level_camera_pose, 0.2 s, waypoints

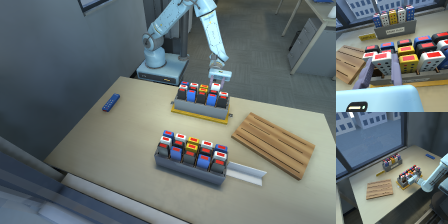R 188 474 581, -33 21 -92, -94 -3 33, 39. Base. Camera 624, -4 75 66, 100 5 0
R547619395467521408406497533039 B500500500

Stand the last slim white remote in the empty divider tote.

R547623395467521408406497533000
